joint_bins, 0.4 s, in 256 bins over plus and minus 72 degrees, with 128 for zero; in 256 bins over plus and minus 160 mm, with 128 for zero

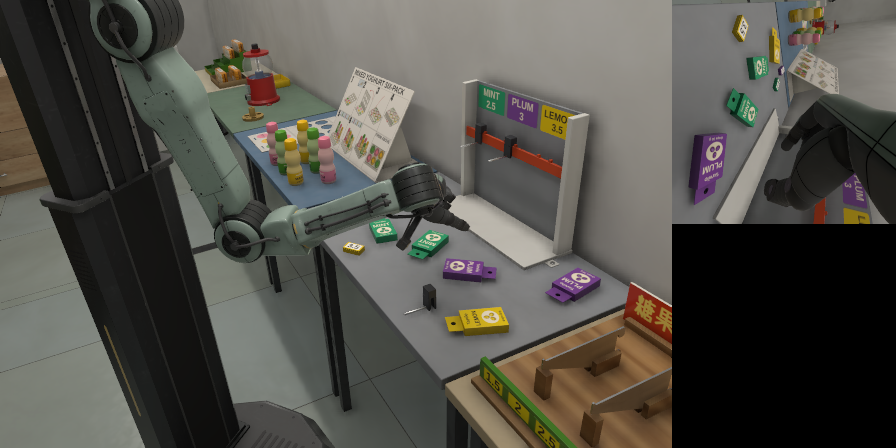R joints -15 11 102 58 -95 -127, 507 318 153, 46 59 -66, -78 63 2, 29, tips 19 23 148, 20 90 150, 8 52 90, -13 48 79. Torso joints 720. Base. Camera 807 -652 715, -45 75 -48, 88 47 -10

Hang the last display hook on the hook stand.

148 117 130 130 119 110 66 128 128 128 128 128 128 128 128 128 128 128 128 128 128 128 128
